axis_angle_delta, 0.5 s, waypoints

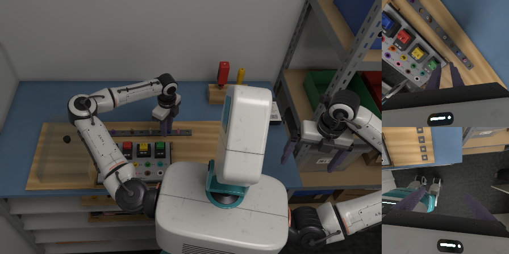R 239 -240 1213, 0 0 -100, 0 -100 0, 128. L 461 236 965, -1 0 -100, 93 -37 -1, 27. Base. Camera -352 70 2030, 62 5 -78, 16 -98 7

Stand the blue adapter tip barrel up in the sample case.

right position: 0.0 0.0 0.0; rotation: 0.69 0.70 -0.19 0.1
left position: 6.0 0.0 -3.7; rotation: 0.02 -0.08 -1.00 10.0
base: 0.0 0.0 0.0
